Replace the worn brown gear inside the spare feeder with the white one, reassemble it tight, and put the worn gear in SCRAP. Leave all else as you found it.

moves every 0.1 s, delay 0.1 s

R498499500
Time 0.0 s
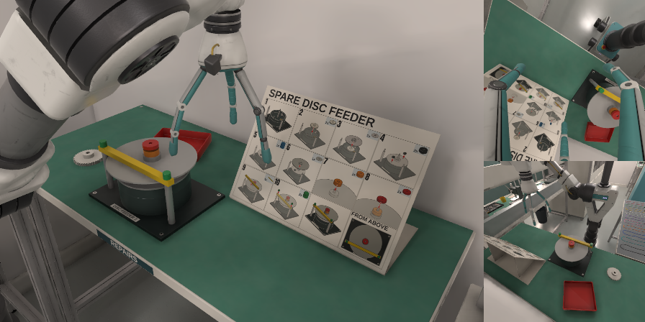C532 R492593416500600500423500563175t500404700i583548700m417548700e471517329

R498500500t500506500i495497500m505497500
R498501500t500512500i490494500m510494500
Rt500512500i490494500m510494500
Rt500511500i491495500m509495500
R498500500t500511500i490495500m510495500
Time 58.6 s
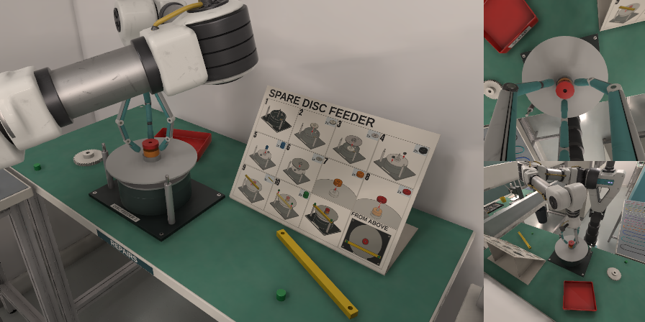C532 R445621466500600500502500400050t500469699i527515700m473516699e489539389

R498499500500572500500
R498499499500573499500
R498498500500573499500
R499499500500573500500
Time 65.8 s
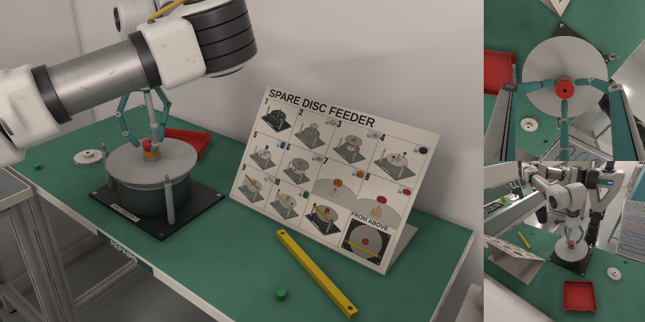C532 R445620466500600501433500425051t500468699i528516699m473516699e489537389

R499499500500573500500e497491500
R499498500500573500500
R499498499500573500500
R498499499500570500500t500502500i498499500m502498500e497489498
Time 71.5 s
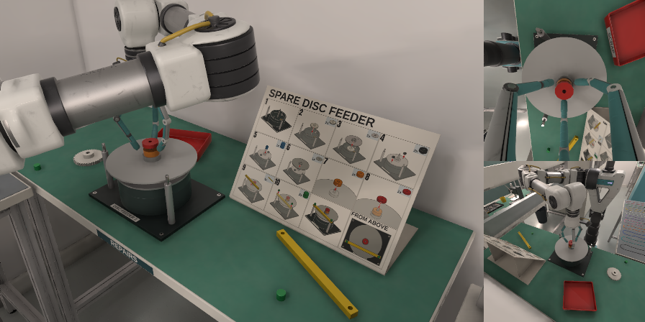C532 R445620466500600500592500539050t500469700i527515700m473515699e490546389

R498498500500572500500
R499499500500572500500
R499499500500572500500e499492498
R499499500500573500500
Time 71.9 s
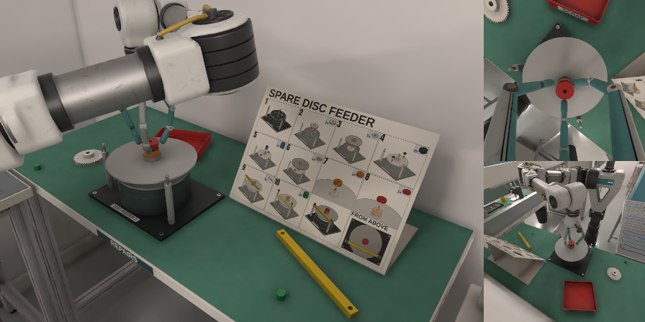C532 R445620466500600500586501449050t500469700i527515700m473515699e490543389

R498499499500573500500
R498498500500573500500
R498499500500572500500e498491499
R499499500499572500500
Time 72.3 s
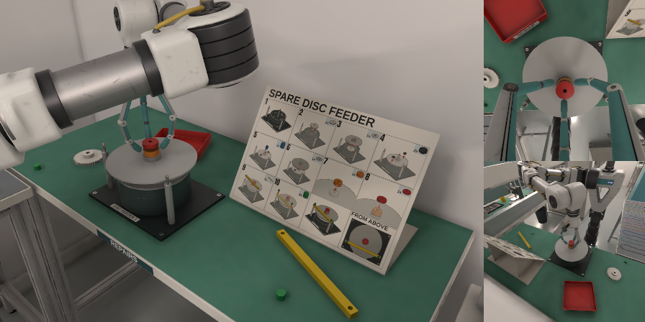C532 R445620466500600500519501402050t500469700i527515700m473515699e490541389

R498499500500573500500
R498499500500573500500
R499499500500573499500
R499499499499572500500e498490498
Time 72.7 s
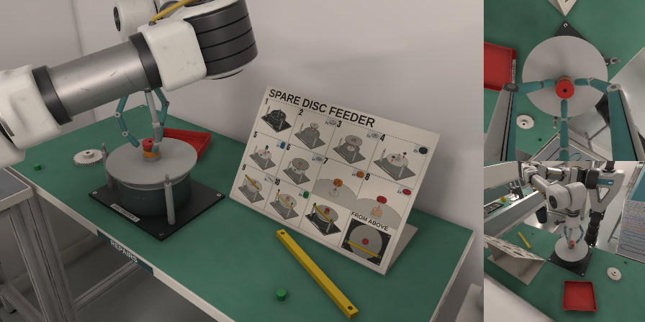C532 R445620466500600500440500420050t500469700i527515700m473515699e489538389

R499499500500572500500
R498499500500573500500
R498498500500573500500
R498499500500573500500t500501500i499500500m501500500
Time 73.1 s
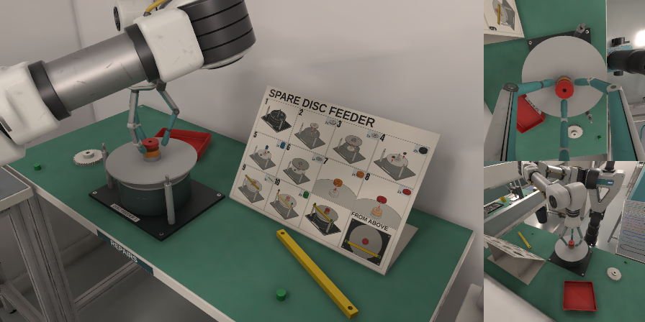C532 R445620466500600500400500491050t500469700i527515700m473515699e488534389

R499498500500565500500t500505500i495497500m505497500e497489498
R499499499500554500500m509495500
R498499500500537500500t500505500i495497500m504498500
R498499500t500505500i495498500m504498500
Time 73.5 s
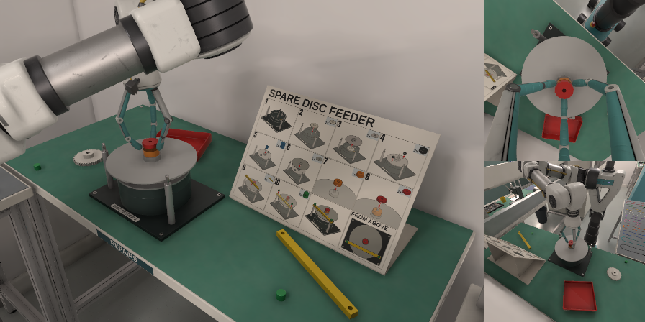C532 R445620466500600500419500559039t500473700i523513700m479512700e486530389

Rt500502499i496498499m503498499
Rt500507498i491495497m509494497
Rt500510497i488493496m513492496
Rt500511497i486492495m514491495
R498499499500495500500t500511497m514492495
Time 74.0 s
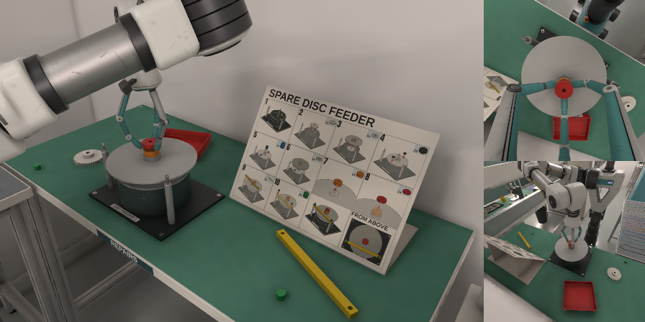C532 R445620466500600500427500568034t500476699i520511699m480512699e486529389

R498499499500475500500t500511497i486492495m514491495
R498498499500453500500i486491495m515491495
R498498500500437500500t500512497m516492495
R499498500500430500500i487489495m517492495e504511499
